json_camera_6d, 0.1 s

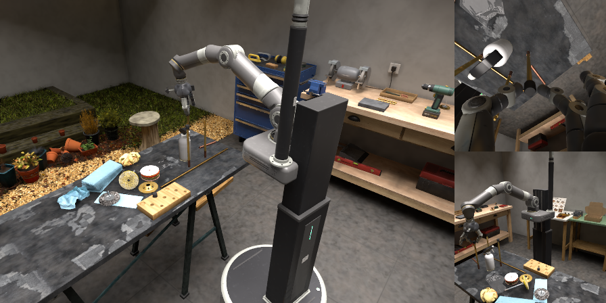R -236 -243 1881, 11 83 54, -3 -54 84, 25, tips 0 -25 175, 30 95 176, 0 23 177, -30 98 175. Base. Camera 1024, 3 -86 -51
{"arm": {"position": [-0.236, -0.243, 1.881], "rotation": [-0.993, 0.109, 0.038, -0.028, -0.544, 0.839], "gripper": 0.025, "thumb": [0.000, -0.025, 0.175], "index": [0.030, 0.095, 0.176], "middle": [0.000, 0.023, 0.177], "ring": [-0.030, 0.098, 0.175]}, "base": [0.000, 0.000, 0.000]}

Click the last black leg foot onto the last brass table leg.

{"arm": {"position": [-0.236, -0.257, 1.872], "rotation": [-0.993, 0.109, 0.038, -0.027, -0.544, 0.838], "gripper": 0.031, "thumb": [0.000, -0.029, 0.176], "index": [0.030, 0.113, 0.166], "middle": [0.000, 0.027, 0.178], "ring": [-0.030, 0.115, 0.165]}, "base": [0.000, 0.000, 0.000]}
